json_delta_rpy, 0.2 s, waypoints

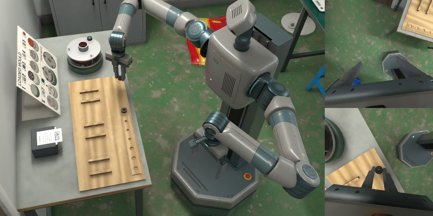R 400 -454 87, 0 0 -100, -46 89 0, 29. L 470 282 294, 0 0 -100, 0 -100 0, 128. Base. Camera 1098 757 1608, -39 -47 -79, -80 60 3

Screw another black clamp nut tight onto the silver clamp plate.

{"right": {"position": {"x": 7.3, "y": -20.3, "z": 67.6}, "rotation": {"roll": 0.0, "pitch": 0.3, "yaw": 22.1}, "grip": 0.00}, "left": {"position": {"x": 0.1, "y": 0.0, "z": 0.0}}}
